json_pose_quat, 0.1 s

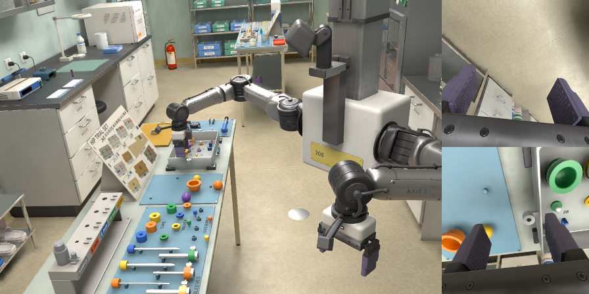R 284 -642 108, 0 -1 -100, -70 -71 0, 72. L 525 358 264, 0 0 -100, 0 -100 0, 94. Base. Camera 1147 779 864, -55 -73 -42, -77 63 -8
{"right": {"position": [0.284, -0.642, 0.108], "rotation": [0.003, 0.925, -0.379, 0.000], "gripper": 0.072}, "left": {"position": [0.525, 0.358, 0.264], "rotation": [0.000, 1.000, 0.000, 0.000], "gripper": 0.094}, "base": [0.000, 0.000, 0.000]}

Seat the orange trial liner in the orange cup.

{"right": {"position": [0.305, -0.592, 0.108], "rotation": [0.001, 0.925, -0.379, 0.000]}}
